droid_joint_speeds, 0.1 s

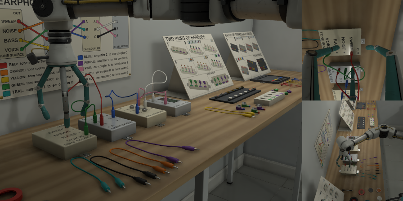R joints 101 24 -96 62 95 -88 70, 766 -190 67, 0 0 -100, 84 -54 0, 99, tips 0 -57 200, 48 28 200, -48 28 200. Torso joints 258. Base. Camera 67 282 318, 62 -75 -25, -77 -64 0

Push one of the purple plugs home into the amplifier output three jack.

[0.03, 0.01, 0.02, 0.03, 0.01, -0.04, 0.02, 0.43, 0.000, 0.000, 0.000, 0.000, 0.000, 0.000, 0.000, 0.000, 0.000, 0.000, 0.000, 0.000, 0.00]
